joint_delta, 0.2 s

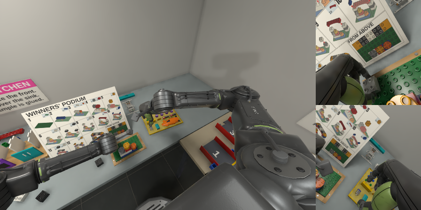R joints 65 56 -73 129 43 -80 65, 436 -177 976, 0 -1 -100, 99 12 0, 27, tips 15 17 124, 15 76 125, 6 44 74, -10 40 66, -21 39 59. L joints 68 16 -104 91 29 -75 100, 490 20 804, -1 2 -100, -99 -13 1, 17, tips 11 -24 124, 15 -66 125, 6 -45 62, -10 -43 56, -22 -42 51. Torso joints 467. Base. Camera 94 -43 1440, 62 -36 -70, -50 -87 0

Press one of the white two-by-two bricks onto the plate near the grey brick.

R500501500503500498502499t500500500i501500500m500500500r500500500l500500500 L498501498503496498503506t501506500i500494500m500500501r500500501l500500500 B500500500
